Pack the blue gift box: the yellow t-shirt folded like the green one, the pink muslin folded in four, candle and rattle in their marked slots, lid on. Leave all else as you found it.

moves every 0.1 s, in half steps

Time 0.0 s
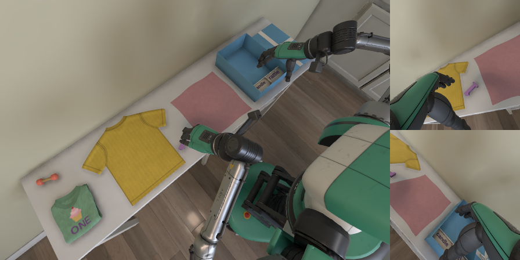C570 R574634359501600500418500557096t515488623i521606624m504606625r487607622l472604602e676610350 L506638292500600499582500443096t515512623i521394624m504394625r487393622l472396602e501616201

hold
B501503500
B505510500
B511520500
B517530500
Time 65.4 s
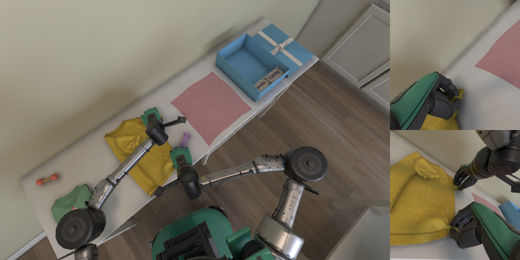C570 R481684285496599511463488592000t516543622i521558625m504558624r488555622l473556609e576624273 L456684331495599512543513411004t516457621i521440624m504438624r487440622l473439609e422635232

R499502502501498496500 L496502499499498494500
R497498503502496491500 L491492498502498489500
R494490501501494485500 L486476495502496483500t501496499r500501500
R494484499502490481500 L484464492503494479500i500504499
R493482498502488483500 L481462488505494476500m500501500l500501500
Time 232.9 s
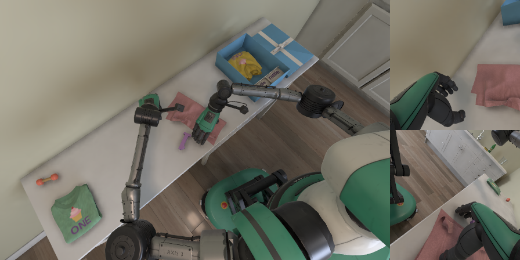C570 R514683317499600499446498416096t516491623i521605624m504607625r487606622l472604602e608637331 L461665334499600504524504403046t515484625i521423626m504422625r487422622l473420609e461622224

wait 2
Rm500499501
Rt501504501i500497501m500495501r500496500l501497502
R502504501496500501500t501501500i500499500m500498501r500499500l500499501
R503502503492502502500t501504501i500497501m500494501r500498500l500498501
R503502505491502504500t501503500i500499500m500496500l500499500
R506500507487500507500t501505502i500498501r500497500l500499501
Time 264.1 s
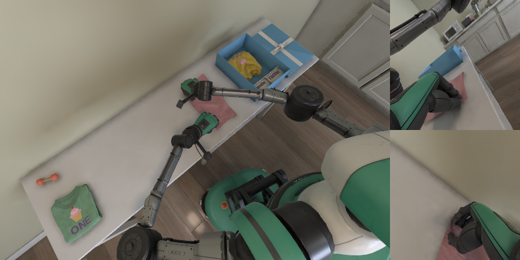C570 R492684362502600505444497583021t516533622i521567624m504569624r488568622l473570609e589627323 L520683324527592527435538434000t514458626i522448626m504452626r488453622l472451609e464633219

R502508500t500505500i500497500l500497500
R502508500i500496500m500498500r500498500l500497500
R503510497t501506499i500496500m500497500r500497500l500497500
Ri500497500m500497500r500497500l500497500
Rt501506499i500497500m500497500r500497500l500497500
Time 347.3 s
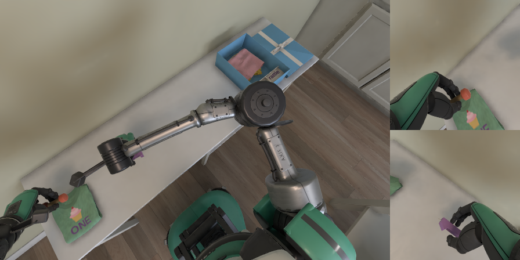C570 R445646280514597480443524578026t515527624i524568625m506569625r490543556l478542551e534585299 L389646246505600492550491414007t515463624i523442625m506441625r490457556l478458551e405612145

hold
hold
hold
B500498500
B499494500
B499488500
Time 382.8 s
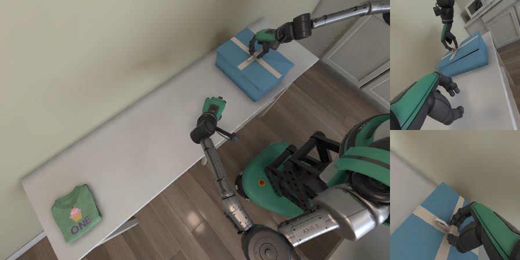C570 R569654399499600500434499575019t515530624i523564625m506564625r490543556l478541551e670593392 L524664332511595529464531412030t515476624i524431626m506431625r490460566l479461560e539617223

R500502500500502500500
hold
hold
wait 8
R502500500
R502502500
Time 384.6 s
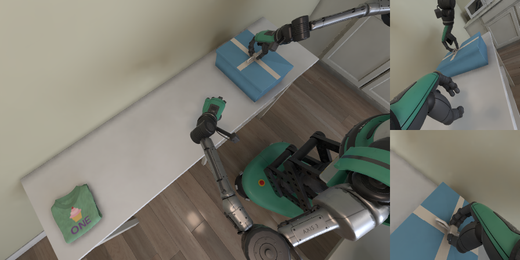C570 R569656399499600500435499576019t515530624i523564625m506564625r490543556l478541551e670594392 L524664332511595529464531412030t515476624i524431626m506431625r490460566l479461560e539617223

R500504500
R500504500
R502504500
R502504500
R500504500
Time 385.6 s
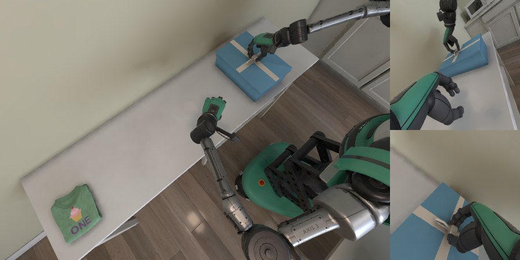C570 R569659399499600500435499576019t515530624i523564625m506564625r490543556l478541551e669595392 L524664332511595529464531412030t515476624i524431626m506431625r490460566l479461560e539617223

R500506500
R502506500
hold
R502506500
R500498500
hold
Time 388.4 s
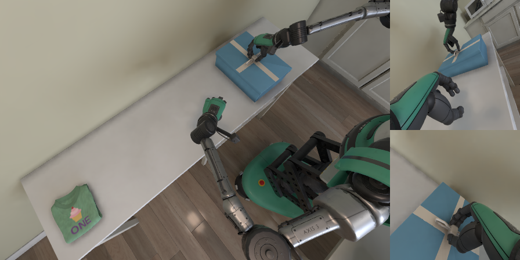C570 R569660399499600501435499576018t515530624i523563625m506564625r490543556l478541551e669595392 L524664332511595529464531412030t515476624i524431626m506431625r490460566l479461560e539617223

R500510500
R500510500
R502508500t502516496i499491498m499494498
Rt501505499i500497499m500498499
Rt500499500i500501500m500501500
R502508500t500499500i500501500
Rt500499500i500502500m500502500
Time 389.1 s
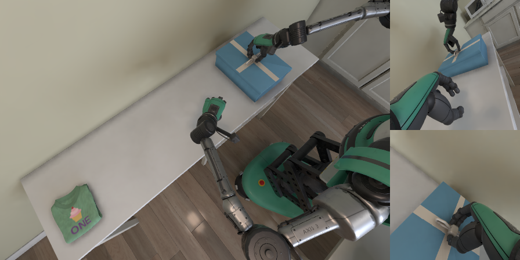C570 R569660399499600500435499576022t515528624i524565625m506565625r490543556l478541551e669596392 L524664332511595529464531412030t515476624i524431626m506431625r490460566l479461560e539617223

Rt500498500i500502500m500502500
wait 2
Rt500495500i500502500m500502500
Rt500492500i500506500m500505500r500499502l500499502
Rt500491500i500507500r500498506l500498505
Rt500492501i500506500r500499504l500499504
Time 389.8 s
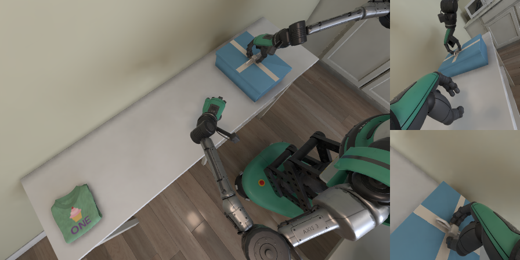C570 R569660399499600500435499576034t515522623i524571625m506571625r490542559l478540554e669596392 L524664332511595529464531412030t515476624i524431626m506431625r490460566l479461560e539617223

Ri500504500
Rr500500502l501500502
Rt500503500i500499500m500499500r500499505l501499504
Rt501511499i500495500m500496499r500499503l501500502
Rt501518497i499491499m500493498r500500498l500501498
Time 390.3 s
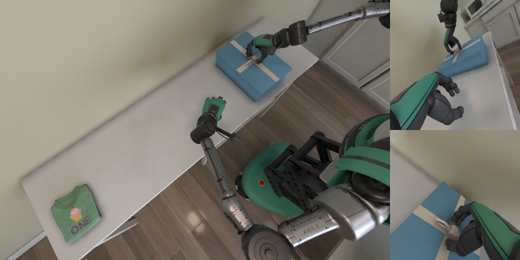C570 R569660399500600500435500576036t515521624i524573625m506571625r490541565l479539559e669596392 L524664332511595529464531412030t515476624i524431626m506431625r490460566l479461560e539617223

Rt501519496i499491499m500493498r500500497l501500497
Rt499493501i500503500m500504501r500500502l500500502
Rt499488502i501506501m500507502r500499503l500500502
Rt499487502i501507501m500507502r500500502l500500502
Rt499490501i501502500m500502500r500500502l500500501
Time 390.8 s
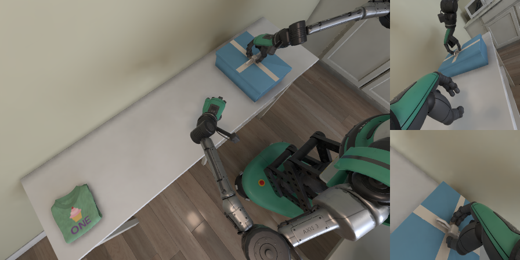C570 R569660399499600500435499576035t515523624i524573625m506573625r490540565l479540558e669596392 L524664332511595529464531412030t515476624i524431626m506431625r490460566l479461560e539617223

Rt500492501r500500501
Ri500499500m500499500
Rt500494500i500501500m500501500 Lt500501500i500498500m500499500
R500496498t500495500 L500496500t500502500m500498500
R500486498t500495500m500502500 L500494500
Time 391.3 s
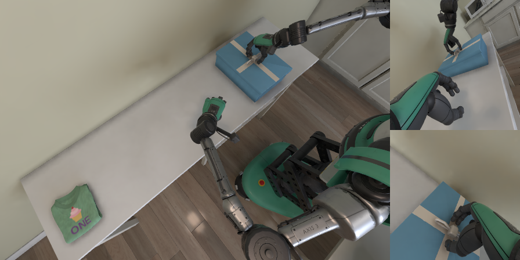C570 R569660399500600500435500576043t515516625i524574625m506573625r490540566l479540559e669596392 L524664332511595529464531412032t515476624i524430626m506430625r490460566l479461560e539617223

R500470500i500502500m500503500 L500488500t500504500i500496500m500496500
R502458500t500501500i500503500m500503500 L502486500t500501500i500499500m500499500
R504452499t500501500i500504500m500504500 L501484498t500505500i500495500m500495500
R508456500t500502500m500502500 L500484498t500501500i500499500m500499500
R522464507t500498500i500504500m500504500 L499482494500498500500t500506500i500494500m500494500
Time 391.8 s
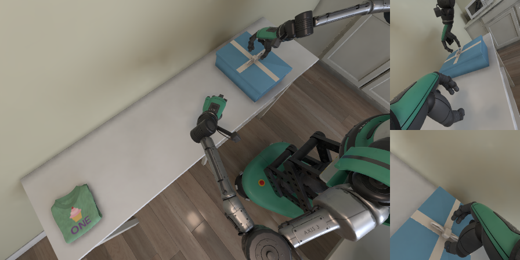C570 R569651399499600500435499576048t515515625i524578625m506578625r490540566l479540559e671592392 L524660332511595529464531412041t515481624i524425626m506425625r490460566l479461560e539616222

R542474510500500502500t500500499i500501500m500501500e541484507 L498482490498494500500t500501500i500499500m500499500
R554482512t500496500i500504500m500504500 L498482484498494500500t500506500i500494500m500495500
R559482513502500501500t500499500i499501500m500501500 L498480484498494500500t500501500i500499500m500499500
R559484513502498501500t500495500i499505500m500505500 L498482484500494500500t500506500i500494500m500494500
R559484513t500499500i500501500m500501500 L496482484500494500500t500501500i500499500m500499500
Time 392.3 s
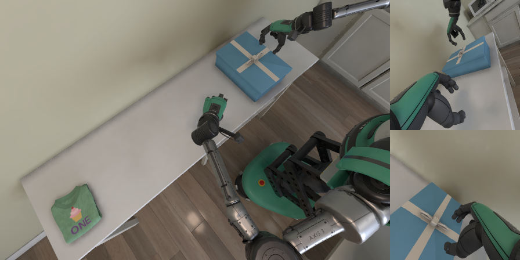C570 R582646402498600502435497576055t515512624i523582625m507582625r490540566l479540559e684590394 L523656329510595528468530410050t515486624i524420626m506420625r490460566l479461560e541613219

R559484513t500495500i500505500m500505500 L494482485498494500500t500506500i500495500m500495500
R559484513502498500500t500499500i500501500m500501500 L496482484498494500500t500501500i500499500m500499500
R557482513502498501500t500494500i500505500m500505500e561496496 L496482484498492500500t500506500i500494500m500494500
R557484513t500499500i500501500m500501500 L498482484498492500500t500501500i500499500m500499500
R557482513t500494500i500506500m500506500 L498480484498494500500t500506500i500495500m500495500
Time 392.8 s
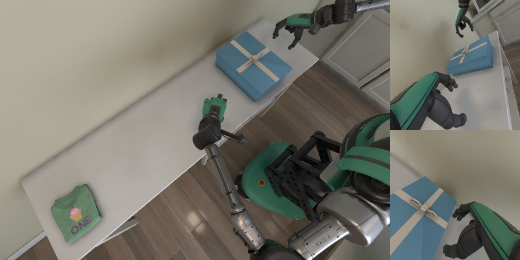C570 R596641405496600504434495575066t515506624i524587625m507587625r490540566l479540559e700590394 L522651325507596528474529408062t515491624i524414626m506414625r490460566l479461560e543610215

R559484514502498500500t500499500i500501500m500501500 L496482484498494500500t500501500i500500499m500499500
R559484514502498501500t500494500i500506500m500506500 L496482484500494500500t500506500i500494500m500494500
R557486513t500499500i500501500m500501500 L496482484500494500500t500501500i500499500m500499500
R548486511t500496500i500504500m500504500 L499484486498496500500t500506500i500494500m500495500
R537488508500500500500 L498488490498496500500t500505500m500495500
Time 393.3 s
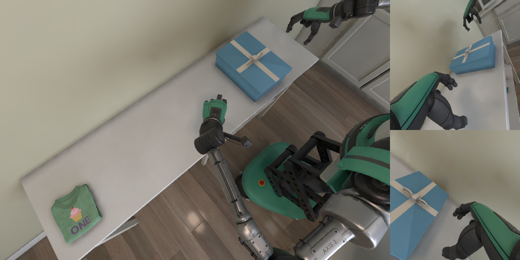C570 R610638409495600505433493574075t515502625i524592625m507592625r490540566l479540559e715594391 L521647321506596527478528406071t515496624i524410626m507410625r490460566l479461560e546608211

R522494505 L499494494i500496500
Lm500498500
hold
hold
hold
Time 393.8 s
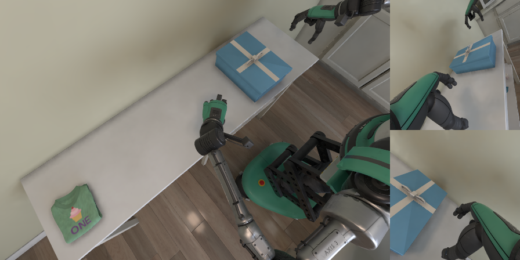C570 R613637409495600505433493574079t514500624i524594625m507594625r490540566l479540559e718594390 L521646320505596527479527406080t515500624i524406626m507406625r490460566l479461560e546607210

hold
hold
hold
hold
hold
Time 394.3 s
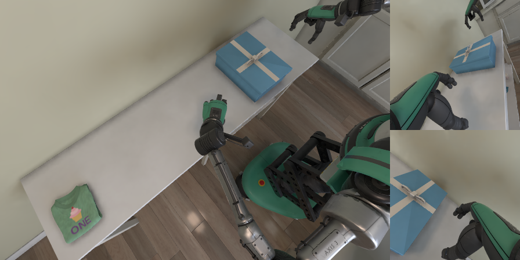C570 R613637409495600505433493574079t514500624i524594625m507594625r490540566l479540559e718594390 L521646320505596527479527406080t515500624i524406626m507406625r490460566l479461560e546607210

done
